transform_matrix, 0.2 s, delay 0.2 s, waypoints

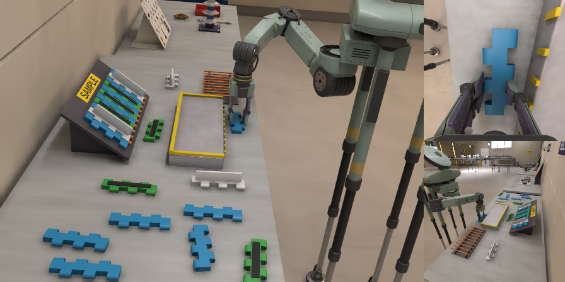R 535 63 18, 0 0 -100, 97 26 0, 37. Base. Camera 373 1665 769, 14 -87 -47, -98 -19 7
matrix: -0.258 0.966 0.000 0.535 0.966 0.258 0.001 0.063 0.001 0.000 -1.000 0.018; gripper: 0.037
base: 0.000 0.000 0.000

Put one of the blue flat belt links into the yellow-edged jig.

matrix: -0.257 0.966 -0.002 0.536 0.966 0.257 0.001 0.064 0.001 -0.001 -1.000 0.033; gripper: 0.027
